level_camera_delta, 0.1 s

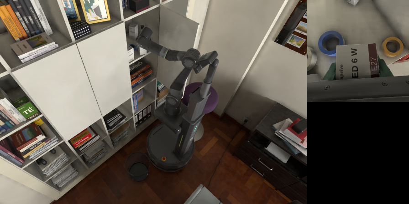R -76 929 1295, -19 81 56, 94 -1 33, 59. Camera 2237, 2 79 61, 100 -2 0

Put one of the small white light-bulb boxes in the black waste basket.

R500493500500500500496
